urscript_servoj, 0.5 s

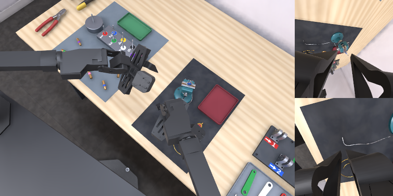R joints 46 33 76 -2 72 141, 410 -120 56, 1 -3 -100, 100 -8 1, 10. L joints 48 29 71 -4 33 -49, 497 2 174, 51 -51 -69, 81 2 59, 29. Camera 209 -135 771, 33 17 -93, 55 -84 4
servoj([0.7976, 0.5803, 1.3201, -0.0326, 1.2574, 2.4629]) # right
rq_move(216) # right
servoj([0.8331, 0.5118, 1.2450, -0.0729, 0.5822, -0.8506]) # left
rq_move(143) # left

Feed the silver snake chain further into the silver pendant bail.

servoj([0.8002, 0.6003, 1.3504, -0.0484, 1.1984, 2.4038]) # right
